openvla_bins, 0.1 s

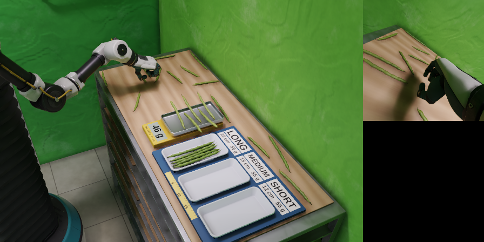R -133 -182 1617, 11 68 72, 90 -37 21, 9, tips 17 30 107, 18 64 108, 7 43 74, -10 40 66, -21 39 60. Base. Camera 966, 0 -76 -65

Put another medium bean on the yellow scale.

119 119 142 127 131 127 24 128 128 128 128 128 128 128 128 128 128 128 128 128 128 128 128 128 128
